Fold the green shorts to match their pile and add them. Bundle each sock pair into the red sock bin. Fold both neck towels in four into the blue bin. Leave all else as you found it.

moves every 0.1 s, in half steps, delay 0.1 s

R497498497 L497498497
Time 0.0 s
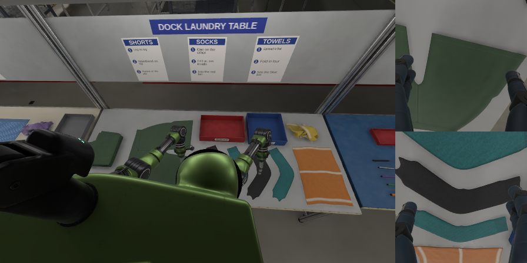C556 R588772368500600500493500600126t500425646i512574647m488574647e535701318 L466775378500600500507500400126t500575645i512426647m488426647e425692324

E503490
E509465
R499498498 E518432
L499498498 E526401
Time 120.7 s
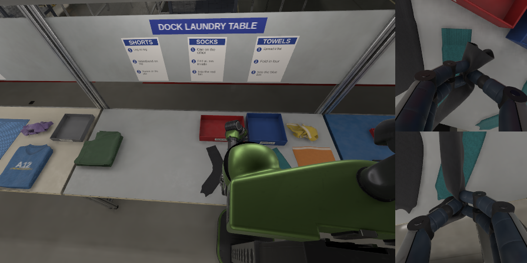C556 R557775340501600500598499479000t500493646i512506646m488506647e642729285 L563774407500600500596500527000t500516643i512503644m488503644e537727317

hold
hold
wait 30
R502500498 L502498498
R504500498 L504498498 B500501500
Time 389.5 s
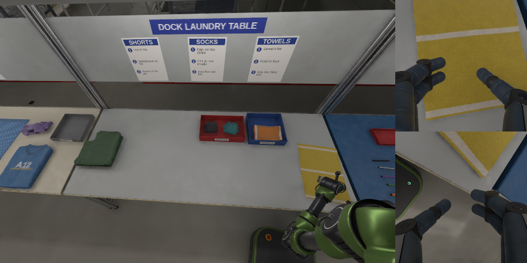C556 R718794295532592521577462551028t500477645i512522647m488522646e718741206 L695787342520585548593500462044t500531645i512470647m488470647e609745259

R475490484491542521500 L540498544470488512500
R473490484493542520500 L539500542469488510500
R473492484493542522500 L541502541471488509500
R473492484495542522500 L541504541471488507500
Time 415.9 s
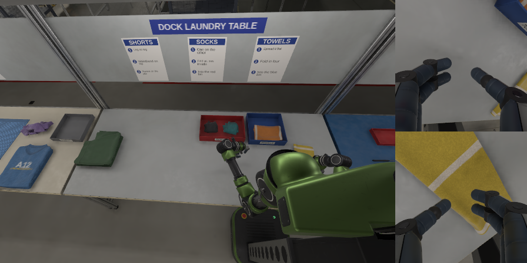C556 R678787358507599493569490428028t500477645i512522647m488522647e668741266 L564779387533594511589466530027t500523645i512478646m488478646e563745297

R568500481 B500518514
R566500481500506500500 B500518513
R564500482500506500500 B500517513
R564498483500508500500 B500517513
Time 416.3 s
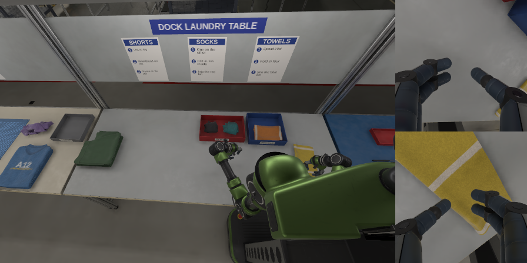C556 R678787358507599493569490428028t500477645i512522647m488522647e656741269 L552779385532594513588466533027t500523645i512478646m488478646e555745295

R564498483 B500517513
R562498484500506498500 B500517512
R561500482500506498500 B500516512
R559500483500506498500 B500515512
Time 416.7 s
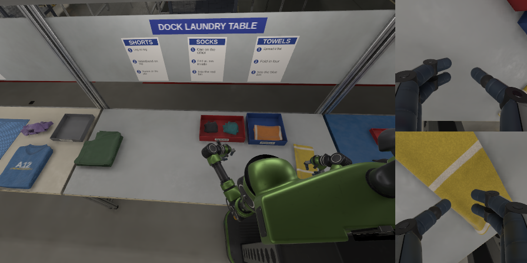C556 R678787358507600493569490428028t500477645i512522647m488522647e646741274 L541779383532594514587466536027t500523645i512478646m488478646e547745293

R557500483498506500500 B500514511
R555500484498506500500 B500514511
R553500486500506500500 B500514511
R551498486500506498500 B501514510
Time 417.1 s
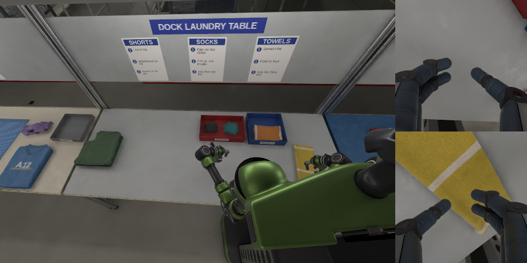C556 R678787358507599492569490428028t500477645i512522647m488522647e638742279 L531779380531594515585466539027t500523645i512478646m488478646e541745291

R547498486500506498500 B501513509
R546498486 B500512509
R541500488500504500500 B500511509
R541500488500504500500 B500510508
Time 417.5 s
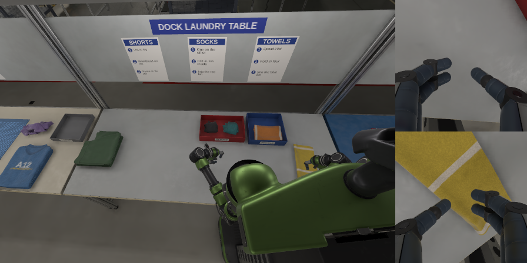C556 R678787358507599493568490428028t500477645i512522647m488522647e632743284 L523779378531594516584466542027t500523645i512478646m488478646e535745289

R538500488 B500509507
R535500490500504500500 B500509507
R532500490 B500508506
R527498491 B500507505
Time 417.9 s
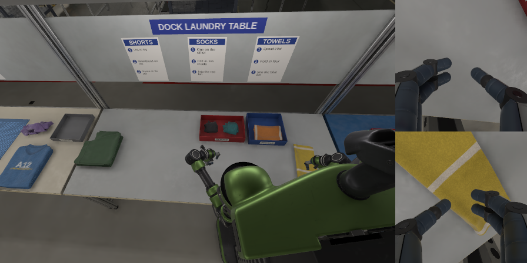C556 R679787358507599493569490428028t500477645i512522647m488522647e630743286 L518779376530594516583466543027t500523645i512478646m488478646e532745288

R525498491500502500500 B500506505
R523500493 B500506504
R519500495498502500500 B500505503
R515500494 B500503503
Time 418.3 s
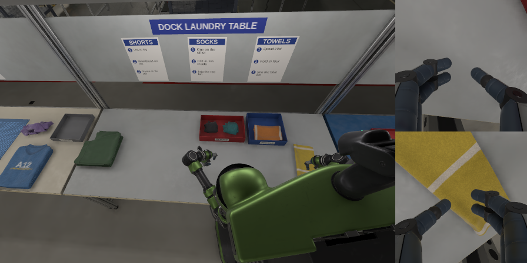C556 R679787358507600493569490428028t500477645i512522647m488522647e627743289 L513779375530594517583466545027t500523645i512478646m488478646e528745286

R511498496500502498500 B500502503
R509500495 B500502502
R507500497
hold
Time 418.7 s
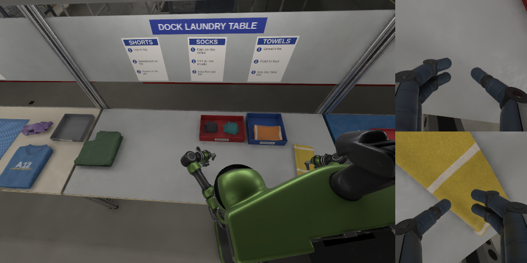C556 R679787358508599493568489428028t500477645i512522647m488522647e626743290 L512779374530594517582466545027t500523645i512478646m488478646e528745286

hold
R503502505502514502500t500498500i500502500m500502500
R507504509504530503500t500490500i500510500m500511500
R510506514503542505500t500489500i500510500
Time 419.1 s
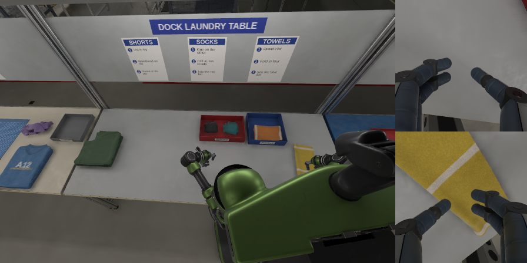C556 R679788359507599493566490425030t500476645i512523647m488523647e626744290 L512779374530594517582466545027t500523645i512478646m488478646e528745286

R512510514504546503500t500492500i500508500
R512512516506548503500
R510516516506548503500
R510518516506548503500
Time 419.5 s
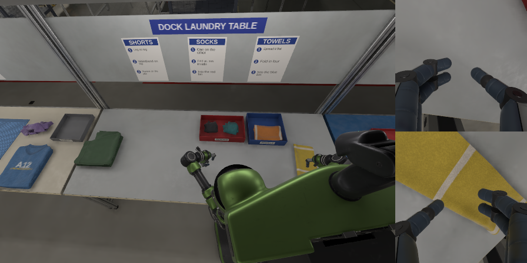C556 R681789361503600494545493411049t500466645i512533647m488532647e626743290 L512779374530594517582466545027t500523645i512478646m488478646e528745286

R510520516506548503500
R510522514506548501500
R508524513506548501500
R508526513506548499500
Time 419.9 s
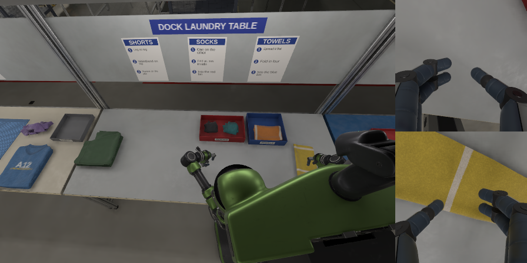C556 R683793364500600496519496402050t500466645i512533647m488533647e625743288 L512779374530594517582466545027t500523645i512478646m488478646e528745286

R508526513506548499500
R510532514506546499500
R508540513506542499500
R507548509504532499500
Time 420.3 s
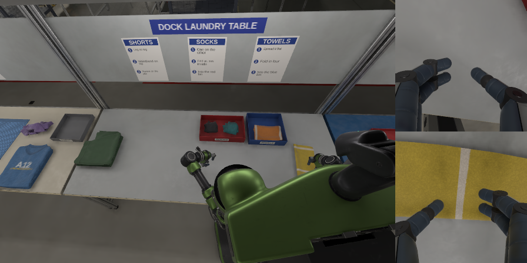C556 R684798367499600499492499400050t500466645i512533647m488533647e624743287 L512779374530594517582466545027t500523645i512478646m488478646e528745286

R503552505502522498500
R502538502
hold
R500506498
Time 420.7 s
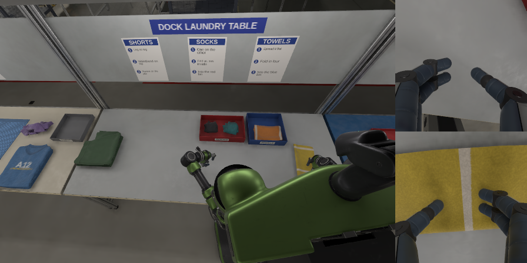C556 R685805368500600500480500402050t500466645i512533647m488533647e625743286 L512779374530594517582466545027t500523645i512478646m488478646e528745286

hold
hold
R499502494
R498504490
hold
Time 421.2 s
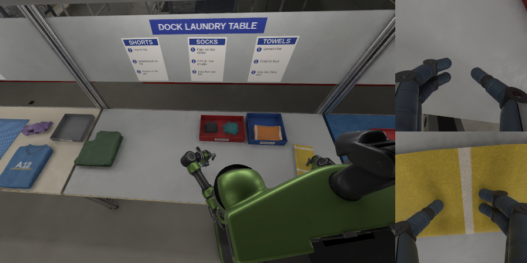C556 R685806368500600500480500402050t500466645i512533647m488533647e624743286 L512779374530594517582466545027t500523645i512478646m488478646e528745286

hold
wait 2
R500500498
R500502498
R500504498
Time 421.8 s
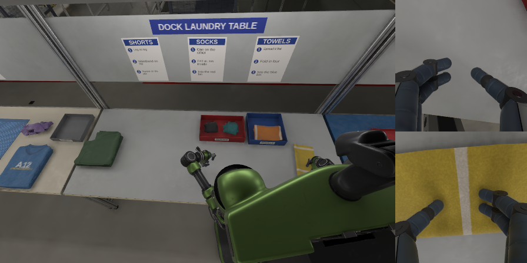C556 R684806367500600500480500402050t500466645i512533647m488533647e624743285 L512779374530594517582466545027t500523645i512478646m488478646e528745286

R500506498
R500508498
R500508498
R500508498
